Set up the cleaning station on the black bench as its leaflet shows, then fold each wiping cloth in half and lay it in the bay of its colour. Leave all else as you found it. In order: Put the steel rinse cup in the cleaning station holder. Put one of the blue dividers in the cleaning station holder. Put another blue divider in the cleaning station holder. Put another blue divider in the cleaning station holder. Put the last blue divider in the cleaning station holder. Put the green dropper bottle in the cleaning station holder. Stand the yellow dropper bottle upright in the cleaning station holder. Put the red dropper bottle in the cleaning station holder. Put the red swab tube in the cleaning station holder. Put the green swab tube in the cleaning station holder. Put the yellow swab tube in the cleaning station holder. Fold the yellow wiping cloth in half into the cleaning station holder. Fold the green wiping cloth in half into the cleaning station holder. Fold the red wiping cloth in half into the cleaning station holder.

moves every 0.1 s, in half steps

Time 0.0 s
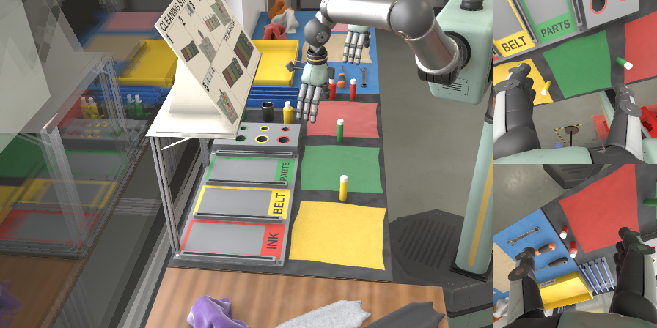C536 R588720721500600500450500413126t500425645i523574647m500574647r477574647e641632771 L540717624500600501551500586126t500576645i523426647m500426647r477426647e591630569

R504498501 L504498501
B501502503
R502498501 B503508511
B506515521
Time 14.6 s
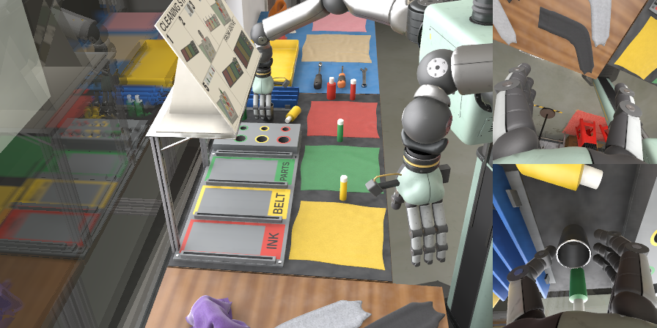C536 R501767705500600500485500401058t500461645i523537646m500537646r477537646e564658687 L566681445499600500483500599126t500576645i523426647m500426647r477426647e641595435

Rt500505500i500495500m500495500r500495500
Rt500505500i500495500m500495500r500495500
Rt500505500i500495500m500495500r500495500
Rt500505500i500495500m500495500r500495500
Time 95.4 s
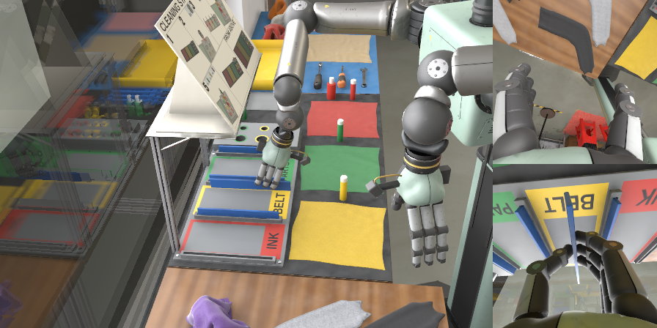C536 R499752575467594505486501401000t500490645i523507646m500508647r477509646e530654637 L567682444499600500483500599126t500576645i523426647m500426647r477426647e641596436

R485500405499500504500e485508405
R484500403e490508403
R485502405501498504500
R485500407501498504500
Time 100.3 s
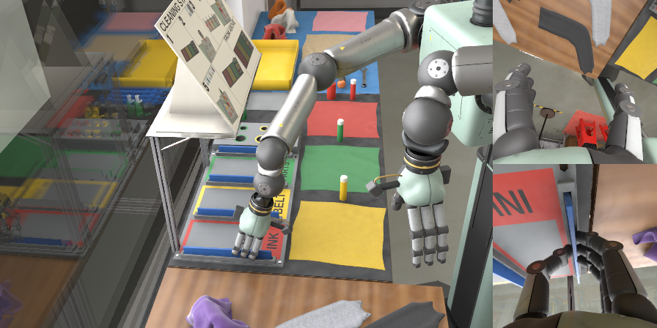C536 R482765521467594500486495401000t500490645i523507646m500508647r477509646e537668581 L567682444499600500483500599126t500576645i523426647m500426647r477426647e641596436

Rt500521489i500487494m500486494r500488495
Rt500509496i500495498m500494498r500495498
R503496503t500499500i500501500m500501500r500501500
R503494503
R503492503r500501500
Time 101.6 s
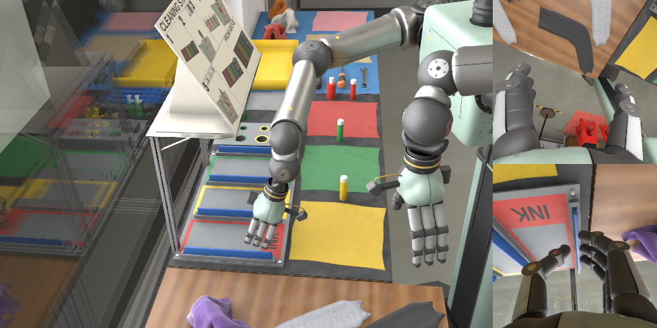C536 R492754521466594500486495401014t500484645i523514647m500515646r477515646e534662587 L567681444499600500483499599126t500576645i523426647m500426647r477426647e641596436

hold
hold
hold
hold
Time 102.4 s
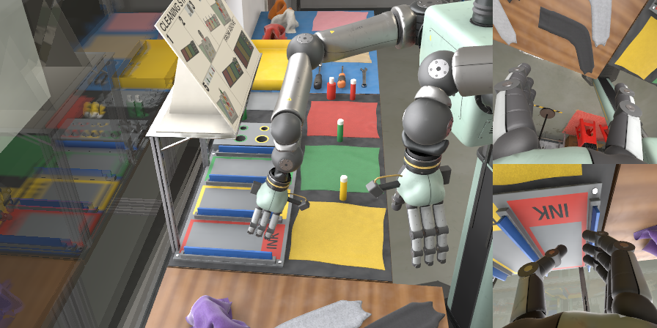C536 R494753533467594500486495401027t500477645i523522647m500522646r477522647e531661597 L567681444499600500483499599126t500576645i523426647m500426647r477426647e641596436

R516496599502502499500t500488500i500511500m500512500r500512500e485464577
R518496598502502499500t500488500i500511500m500512500r500512500e488472580
R519498596502500499500m500508500r500508500
R518496598504500499500
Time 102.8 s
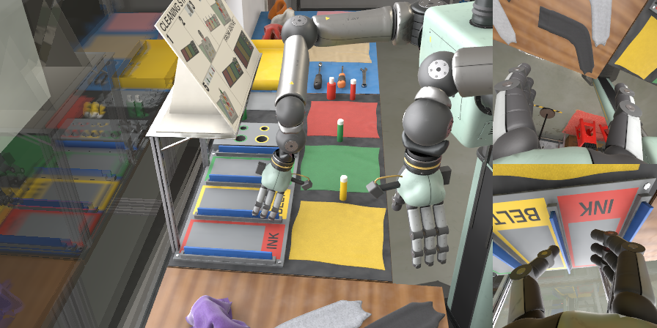C536 R498753554467594502486497401051t500465645i523533647m500534647r477534647e528656616 L567682444499600501483499599126t500576645i523426647m500426647r477426647e641596436

R514492598
R514498596502502499500
R516496599e511490585
R516496599502500499500e518488585
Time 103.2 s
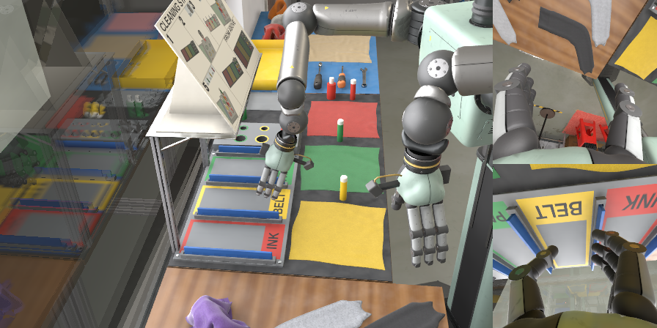C536 R501752575467594504485499401053t500464645i523534647m500535647r477535647e530654635 L566681444499600500483499599126t500576645i523426647m500426647r477426647e641596436

R514496596501500496500e524492587
R512496598e531492589
R509494599501500498500
R509494599499500496500
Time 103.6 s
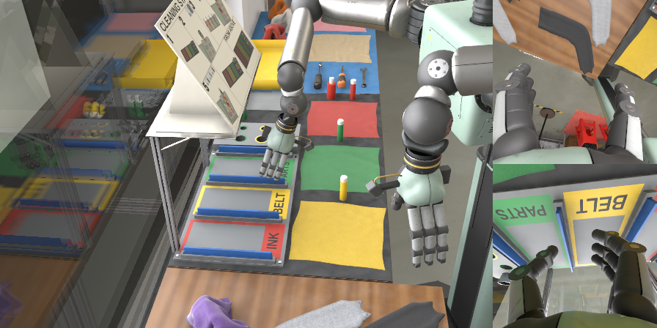C536 R504751596470595504485499401054t500464645i523534647m500535647r477535647e537652655 L567681444499600500483499599126t500576645i523426647m500426647r477426647e641596436

R510494597
R510494597501500498500
R510494597501500496500
R508494597499500496500
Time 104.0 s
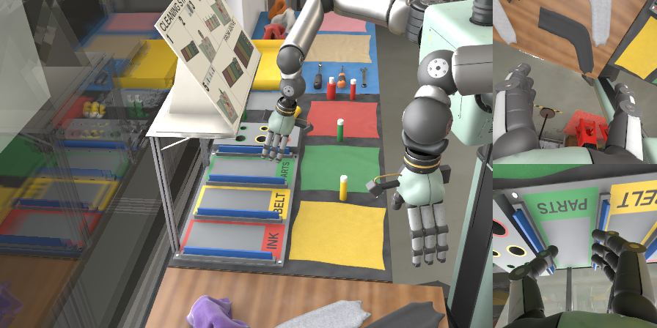C536 R506750618473596504485500401054t500464645i523534647m500535647r477535647e550652674 L567681444499600500483499599126t500576645i523426647m500426647r477426647e641596436

R508494597499500496500
R506492596
R502488597499500496500
R500488596499500496500
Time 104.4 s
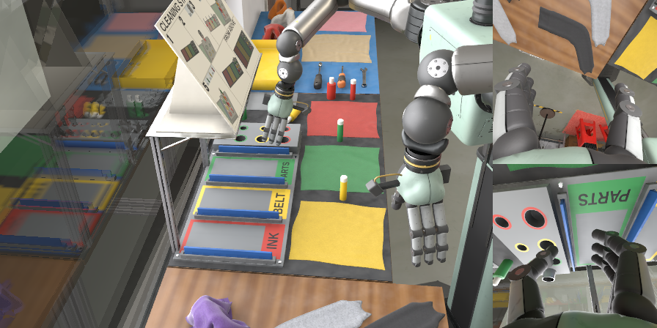C536 R507749639476597503485499401054t500464645i523534647m500535647r477535647e565653688 L567681445499600500483500599126t500576645i523426647m500426647r477426647e641596436

R498486596499500496500
R496486595500500494500
R495484597500500494500
R495484597500500494500
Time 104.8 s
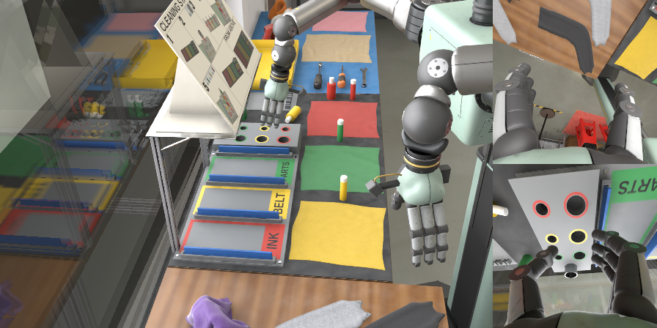C536 R506746660480598502485499401054t500464645i523534647m500535647r477535647e578653695 L566681445499600500483500599126t500576645i523426647m500426647r477426647e641596436

R494486594500502494500
R490486593
R483486591501500496500
R474488586499500496500
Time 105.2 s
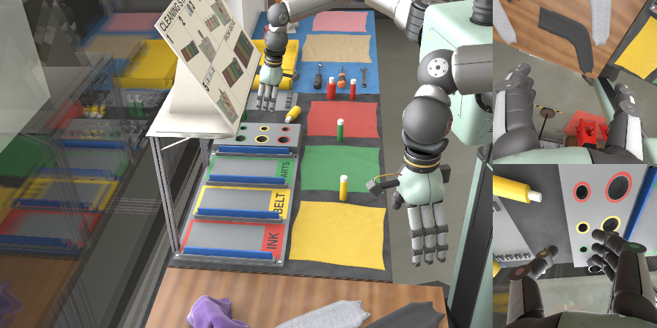C536 R503743680484599502485499401054t500464645i523534647m500535647r477535647e582653698 L567681445499600500483500599126t500576645i523426647m500426647r477426647e641596436

R459492577499500496500e469490484
R449494576e453486475
R442492572501500498500
R441496570501500498500
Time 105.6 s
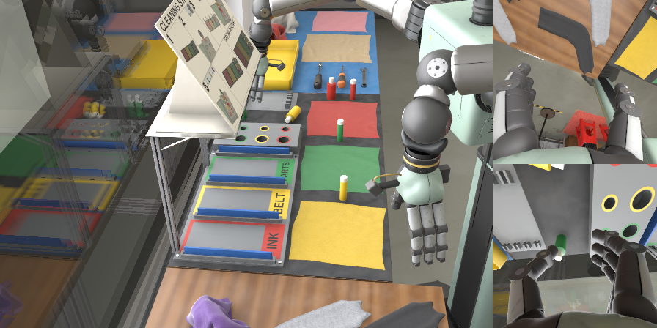C536 R492742697487599500485498401054t500464645i523534647m500535647r477535647e573651693 L566681445499600500483500599126t500576645i523426647m500426647r477426647e641596436

R441506563
R443516556502502499500
R456518541
R467516525502500501500
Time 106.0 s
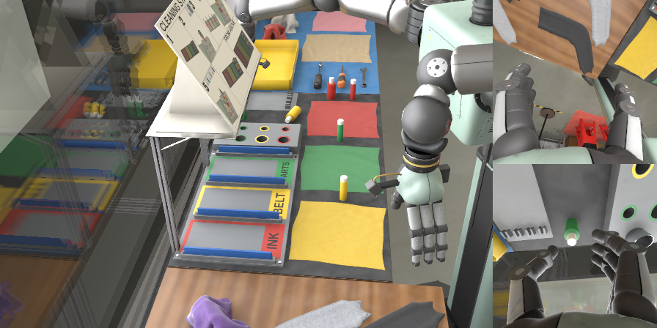C536 R480746708488599501485499401054t500464645i523534647m500535647r477535647e556653681 L566681445499600500483500599126t500576645i523426647m500426647r477426647e641596436

R486508512
R497502503
R504498501
hold
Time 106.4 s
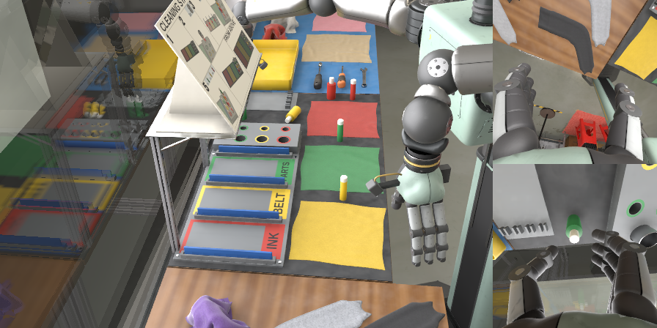C536 R479747709488599501485500401054t500464645i523534647m500535647r477535647e552655677 L567681445499600500483500599126t500576645i523426647m500426647r477426647e641596436

hold
hold
R503498497
R504498495
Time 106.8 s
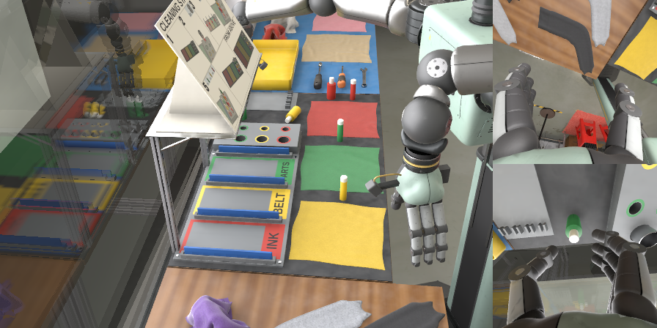C536 R479747709488599502485500401054t500464645i523534647m500535647r477535647e552655677 L566681445499600500483500599126t500576645i523426647m500426647r477426647e641596436

hold
hold
hold
R505508497
R507520498
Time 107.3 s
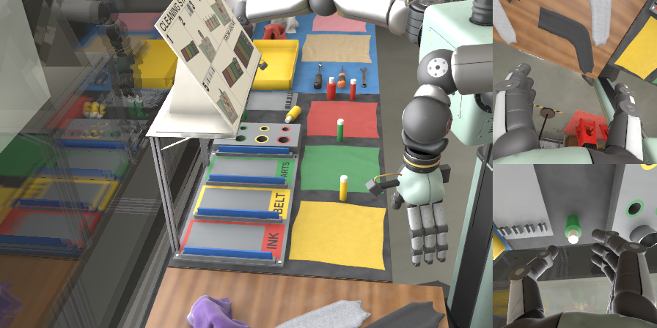C536 R479748709488599502485500401054t500464645i523534647m500535647r477535647e553656677 L567681445499600500483500599126t500576645i523426647m500426647r477426647e641596436

R508530500
R506536500
R505542497
R505540497
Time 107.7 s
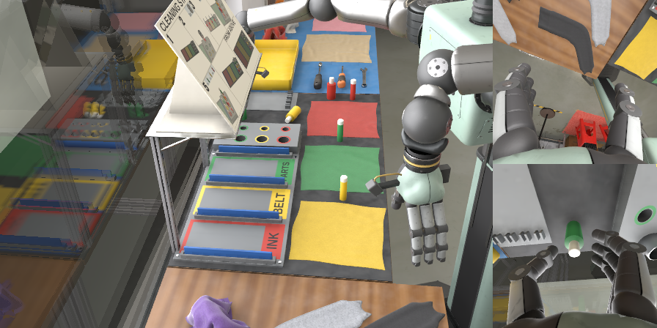C536 R480756709488599502485500401054t500464645i523534647m500535647r477535647e552660677 L567681445499600500483500599126t500576645i523426647m500426647r477426647e641596436

R502530499
R502520499
hold
R504500499
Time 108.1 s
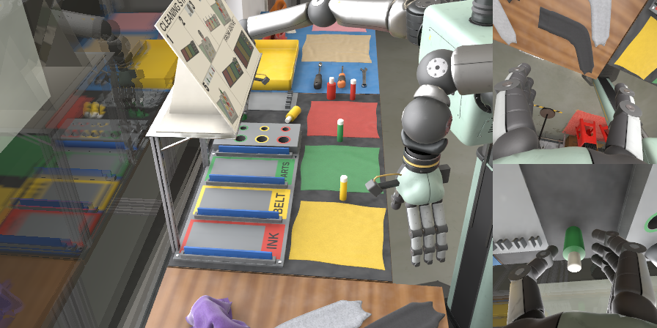C536 R480761709488599502485500401054t500464645i523534647m500535647r477535647e551663675 L566681445499600500483500599126t500576645i523426647m500426647r477426647e641596436

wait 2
Rt500502500i500498500m500498500r500498500
Rt500505500i500495500m500495500r500495500
hold
Rt500505500i500495500m500495500r500495500
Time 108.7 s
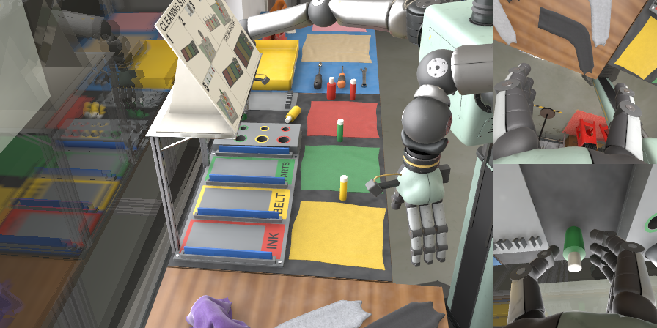C536 R480761709488599502485500401047t500467645i523531647m500531647r477531647e551663675 L566681445499600500483500599126t500576645i523426647m500426647r477426647e641596436

Rt500505500i500495500m500495500r500495500
Rt500505500i500495500m500495500r500495500
Rt500505500i500495500m500495500r500495500
Rt500505500i500495500m500495500r500495500
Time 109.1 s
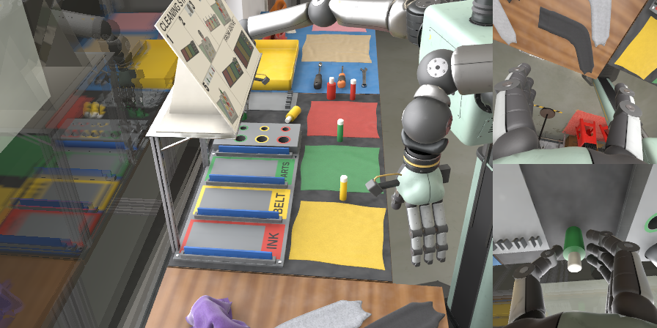C536 R480761709488599502485500401036t500472645i523525647m500526647r477526647e551663675 L566681445499600500483500599126t500576645i523426647m500426647r477426647e641596436

Rt500505500i500495500m500495500r500495500
Rt500505500i500495500m500495500r500495500
Rt500500499i500495500m500500499r500495500
Rt500499500i500495500r500495500
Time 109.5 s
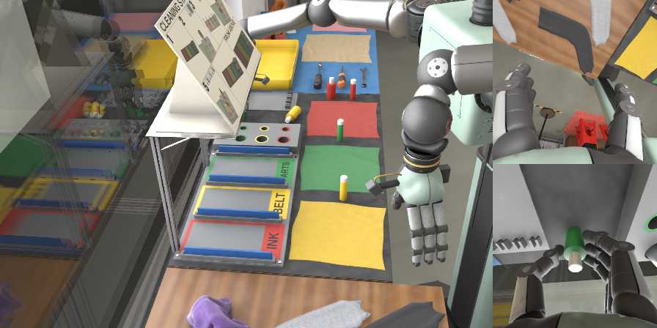C536 R480761709488599502485500401031t500475645i523519647m500523647r477520647e551663675 L566681445499600500483500599126t500576645i523426647m500426647r477426647e641596436

Ri500495500r500495500
Ri500495500r500495500
Ri500495500m500501501r500495500
Ri500495500r500495500
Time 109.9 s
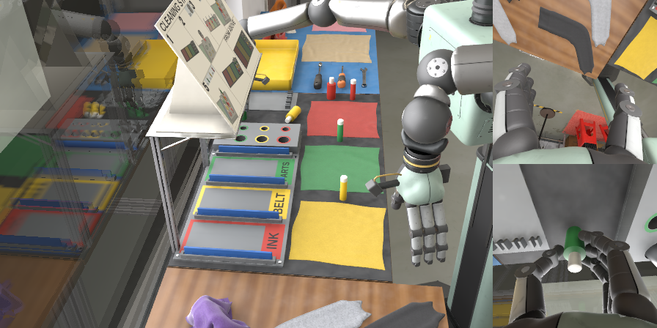C536 R480761709488599502485500401033t500473645i523514647m500524646r477514647e551663675 L566681445499600500483500599126t500576645i523426647m500426647r477426647e641596436

Ri500495500r500495500
Ri500495500r500495500
Ri500495500r500495500
Ri500495500r500495500
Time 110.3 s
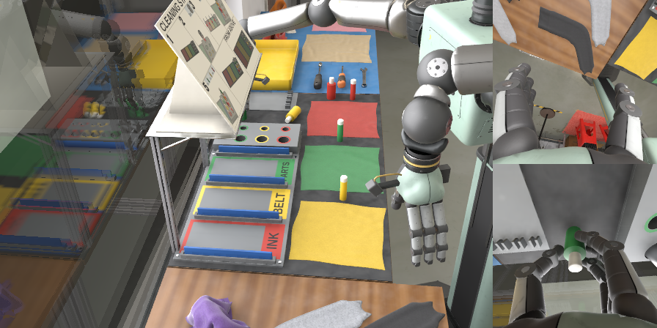C536 R480761709488599502485500401034t500473645i523508647m500525647r477508647e551663675 L566681445499600500483500599126t500576645i523426647m500426647r477426647e641596436

Rt500504499i500499499m500497499r500499499
Rt500508498i500498498m500495499r500498498
Rt500512496i500496497m500494498r500496497
Ri500495498m500494499
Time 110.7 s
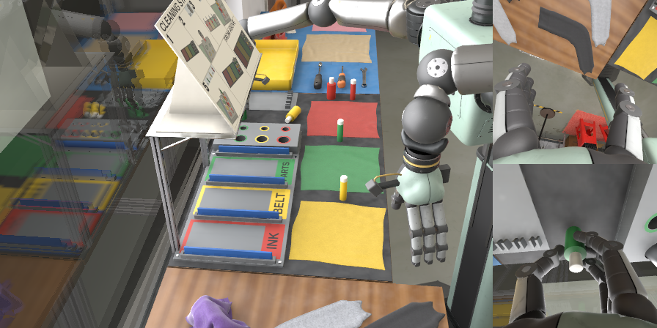C536 R480761709488599502485500401030t500476645i523507646m500524647r477506645e551663675 L566681445499600500483500599126t500576645i523426647m500426647r477426647e641596436

Rt500510497i500495498m500493498
Rr500497499
hold
hold
R502484499
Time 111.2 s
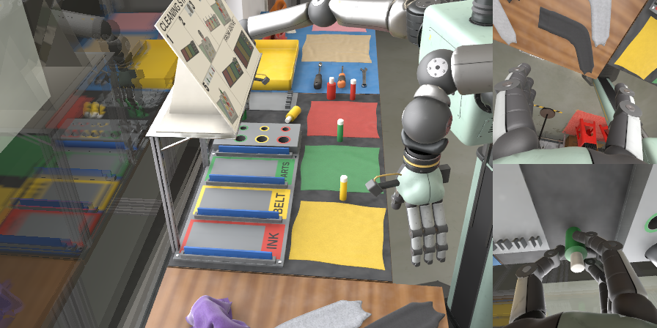C536 R480761709488599502485500401029t500477644i523506646m500524647r477506645e551663675 L566681445499600500483500599126t500576645i523426647m500426647r477426647e641596436

R502470499
R505458497
R504450495
R505448489
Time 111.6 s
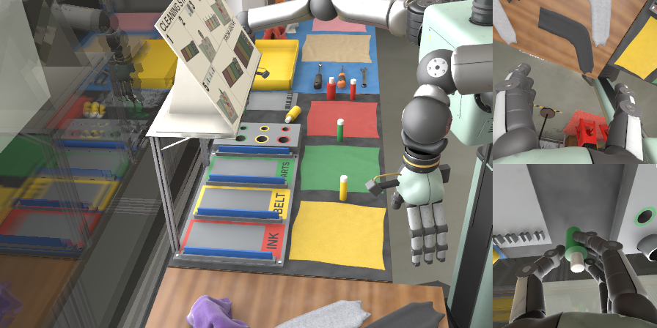C536 R480754709488599502485500401029t500477644i523506646m500524647r477506645e554659678 L566681445499600500483500599126t500576645i523426647m500426647r477426647e641596436

R506452479
R511462464
R514470448
R514478433e521478521
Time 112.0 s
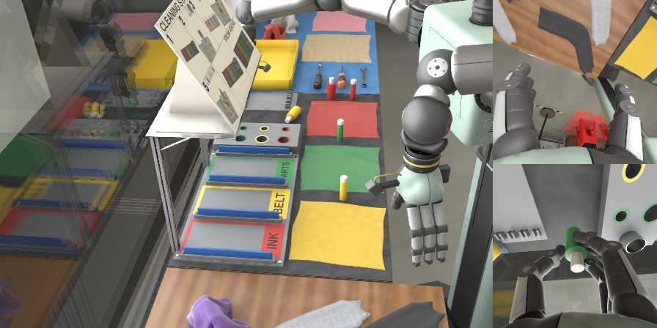C536 R482746701488599502485500401029t500477644i523506646m500524647r477505645e559653684 L566681445499600500483500599126t500576645i523426647m500426647r477426647e641596436

R513484424e515484511
R508488419
R502492417
R499496416
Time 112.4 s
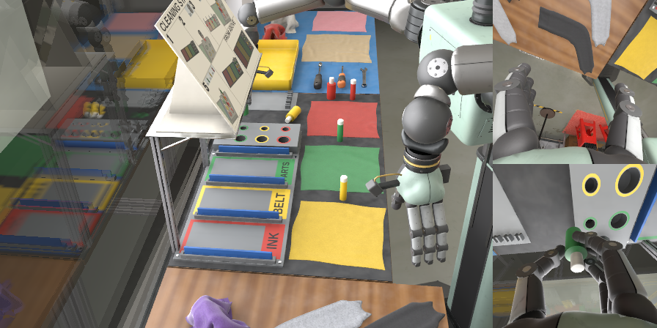C536 R483743684488599502485500401029t500477644i523506646m500524647r477505645e562651686 L567681445499600500483500599126t500576645i523426647m500426647r477426647e641596436

R494500419
R492502422
R493504427i500497499m500492498r500498500
R495512440
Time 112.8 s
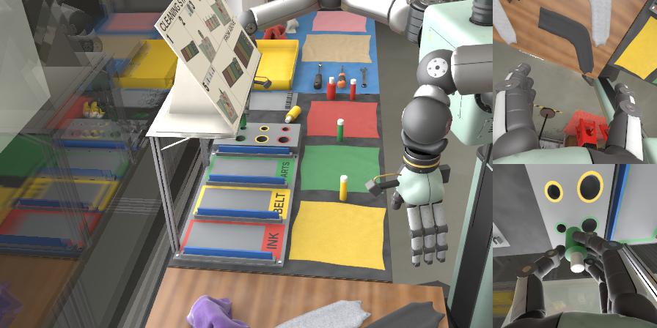C536 R481744667488599502485500401029t500477644i523506646m500524647r477506645e557652682 L566681445499600500483500599126t500576645i523426647m500426647r477426647e641596436

R495518455
R496518472
R500514485
R502506494500500500500
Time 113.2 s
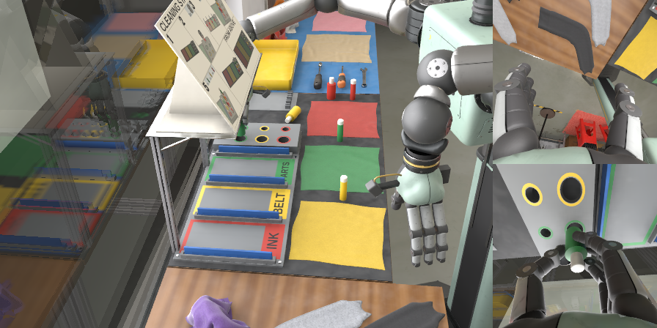C536 R479748660488599502485500401029t500477644i523506646m500524647r477506646e555654679 L566681445499600500483500599126t500576645i523426647m500426647r477426647e641596436

hold
hold
hold
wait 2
R503498503
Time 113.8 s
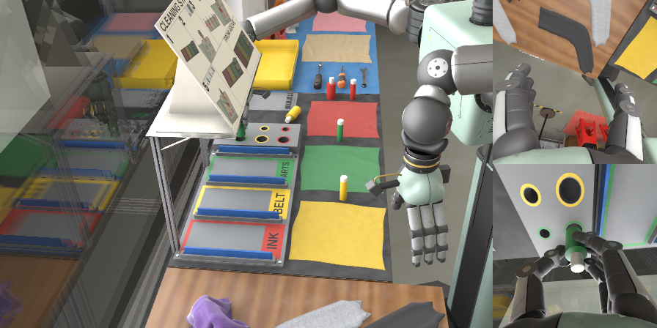C536 R479749660488599502485500401029t500477644i523506646m500524647r477506646e554654679 L566681445499600500483500599126t500576645i523426647m500426647r477426647e641596436

hold
hold
Rt500508498m500491497
hold
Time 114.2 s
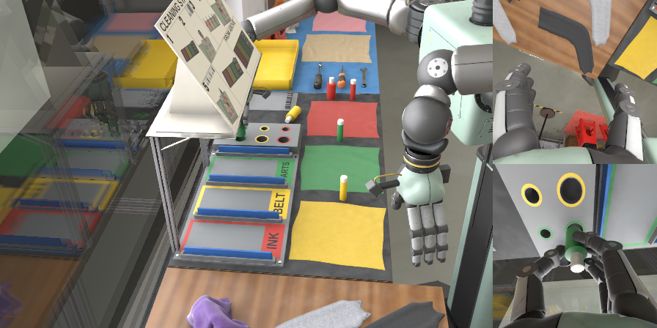C536 R480749660488599502485500401029t500477644i523505646m500524646r477505646e554654679 L566681445499600500483500599126t500576645i523426647m500426647r477426647e641596436

hold
R502502501498500501500
R502506501494500500500
R502508501
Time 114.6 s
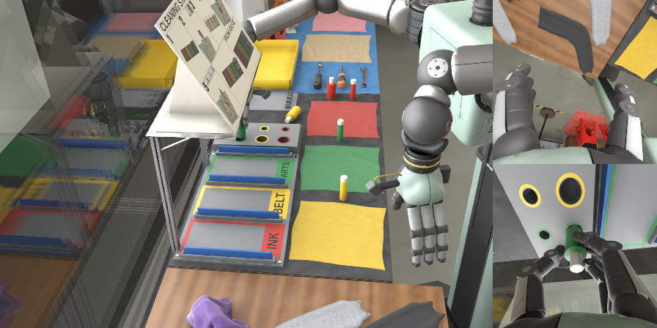C536 R480750660488599499485497401029t500477644i523505646m500523646r477505646e555654680 L567681445499600500483500599126t500576645i523426647m500426647r477426647e641596436

R501508498e495498494 Le498498501
R501508498
R502506499
R504508501
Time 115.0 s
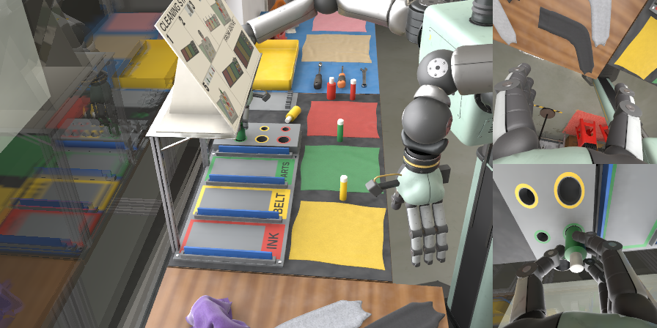C536 R479752660488599499485497401029t500477644i523505646m500523646r477505646e554654679 L566681445499600500483500599126t500576645i523426647m500426647r477426647e641596436

R504510501
R502510501
R502508499
R502508499
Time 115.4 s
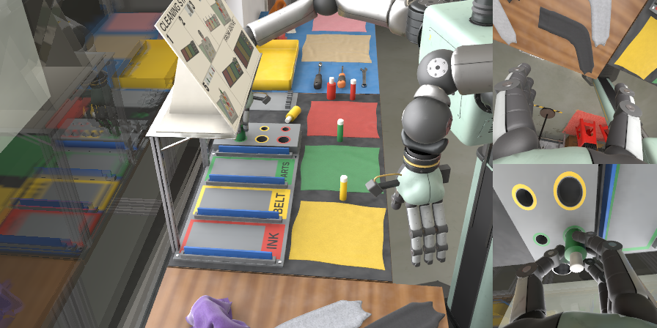C536 R480755660488599499485497401029t500477644i523505646m500523646r477505646e554655679 L566681445499600500483500599126t500576645i523426647m500426647r477426647e641596436

R502508499
R502510501
R502510501
R502508499
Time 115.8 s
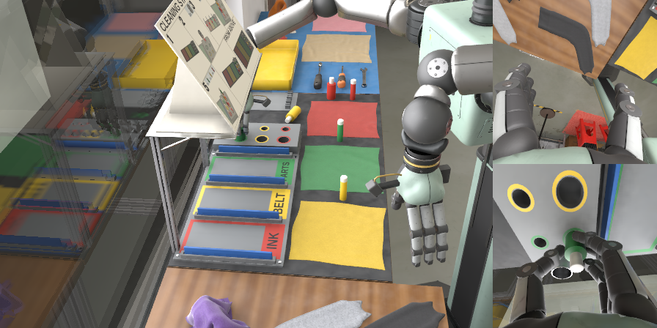C536 R479757660488599499485497401029t500477644i523505646m500523646r477505646e554657678 L566681445499600500483500599126t500576645i523426647m500426647r477426647e641596436

R502506499
R502506499
R502508499
hold
